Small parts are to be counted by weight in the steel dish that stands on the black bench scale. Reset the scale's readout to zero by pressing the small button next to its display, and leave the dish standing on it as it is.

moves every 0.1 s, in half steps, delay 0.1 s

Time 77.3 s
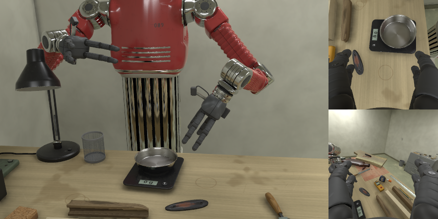C519 R447544505567507426428481433126t518426647i518574647m482574647r482426647e366581605 L519612509445583502517509598126t518574647i518426647m482426646r482574647e586585579

hold
hold
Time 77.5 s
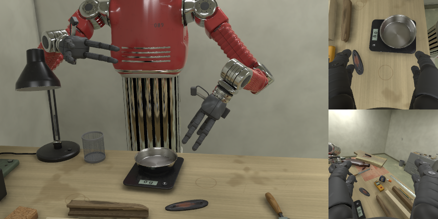C519 R447544505567507426428481433126t518426647i518574647m482574647r482426647e366581605 L519612509445583502517509598126t518574647i518426647m482426646r482574646e586585579

hold
hold
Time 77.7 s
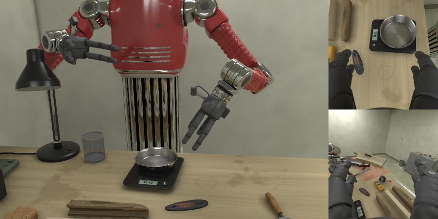C519 R447544505567507426428481433126t518426647i518574647m482574647r482426647e366581605 L519612509445583502517509598126t518574647i518426647m482426646r482574646e586585579

done
